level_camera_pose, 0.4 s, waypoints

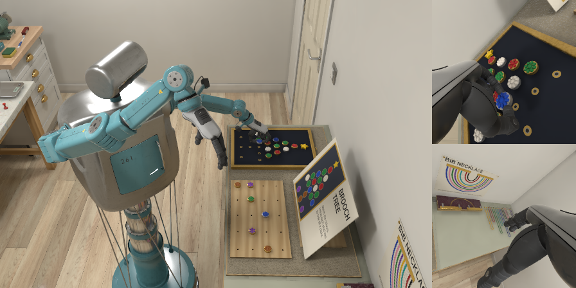R -36 766 852, 0 100 0, 61 0 -79, 96, tips 15 -12 123, 21 106 124, 4 106 125. L 179 1336 1547, 0 100 -1, -100 0 3, 14, tips 17 -26 106, 17 -66 108, 7 -45 63. Base. Camera 1386, -2 65 76, 100 3 0
R491691463500600500561500421096t500500500i500500500m500500500 L545834637500600499400500503014t500500500i500500500m500500500 B500500500

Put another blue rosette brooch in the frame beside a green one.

L545836637500600500400500503000t500496498i501507497
